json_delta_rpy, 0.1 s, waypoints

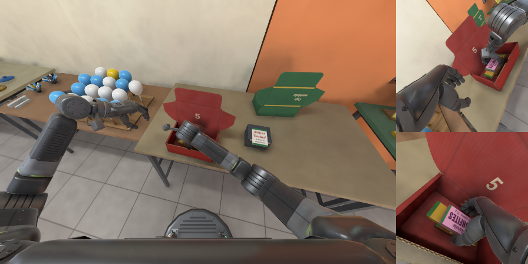R 490 24 54, 0 0 -100, 96 -28 0, 72, tips 15 3 125, 21 90 125, 4 90 125, -13 91 122, -27 92 108. L 470 248 212, 16 -18 -97, -66 72 -24, 42, tips 15 -18 125, 21 -75 125, 4 -75 125, -12 -76 122, -28 -78 109. Base. Head 0 50. Camera 77 1 633, 63 0 -78, 0 -100 0

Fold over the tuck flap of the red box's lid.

{"right": {"position": {"x": 0.0, "y": -10.0, "z": 50.0}, "rotation": {"roll": -0.1, "pitch": -0.2, "yaw": -0.1}, "grip": 0.71, "thumb": {"thumb_x": 0.0, "thumb_y": 2.5, "thumb_z": 0.0}, "index": {"index_x": 0.0, "index_y": -2.0, "index_z": 0.0}, "middle": {"middle_x": 0.0, "middle_y": -0.9, "middle_z": 0.0}, "ring": {"ring_x": 0.0, "ring_y": -2.0, "ring_z": 0.0}, "little": {"little_x": 0.0, "little_y": -1.0, "little_z": 1.0}}, "left": {"position": {"x": -0.1, "y": -0.4, "z": 0.2}, "rotation": {"roll": 0.6, "pitch": -0.5, "yaw": -0.2}, "thumb": {"thumb_x": 0.2, "thumb_y": 0.2, "thumb_z": 0.2}, "index": {"index_x": -0.2, "index_y": -0.4, "index_z": 0.0}, "middle": {"middle_x": 0.0, "middle_y": 0.1, "middle_z": 0.0}, "ring": {"ring_x": 0.0, "ring_y": 0.2, "ring_z": 0.0}, "little": {"little_x": 0.1, "little_y": 0.2, "little_z": 0.0}}, "base": {"forward": 0.1, "left": 0.0, "turn_left": 0.0}, "head": {"pan": 0.1, "tilt": -0.2}}
